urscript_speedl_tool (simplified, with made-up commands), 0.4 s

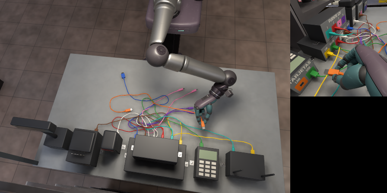R 210 1051 319, 1 69 -73, -100 -3 -5, 1, tips 14 37 124, 15 60 126, 7 45 63, -10 43 56, -22 42 51. Base. Camera 1950, -6 91 40, 100 7 0

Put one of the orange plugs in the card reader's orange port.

speedl(in_tool([0.011, -0.083, 0.155, -0.33, 0.00, 0.34]), a=5)
rq_move(255)
set_thumb([-0.001, -0.003, 0.003])
set_index([-0.001, 0.001, 0.000])
set_middle([0.000, 0.000, -0.001])
set_ring([0.000, 0.000, 0.000])
set_little([-0.002, 0.000, -0.002])
set_base([0.000, 0.000, 0.000])
